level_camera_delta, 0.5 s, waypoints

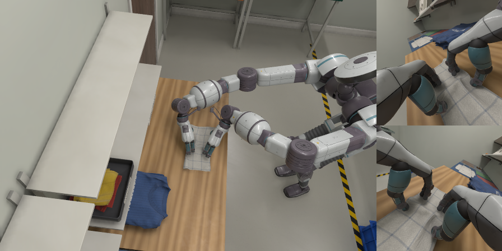R 107 1393 863, 18 98 -2, 8 -4 -100, 52, tips 22 24 153, 30 94 154, 6 98 154. L 206 1391 849, -21 98 2, 32 5 94, 53, tips 22 -23 153, 30 -94 154, 6 -98 154. Base. Camera 2194, 5 81 58, 100 -7 0

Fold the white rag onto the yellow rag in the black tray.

R500503500500500500495t499502500i500497501m500495501 L499504500499500500494t499497499i500503500m500505500 B500500500
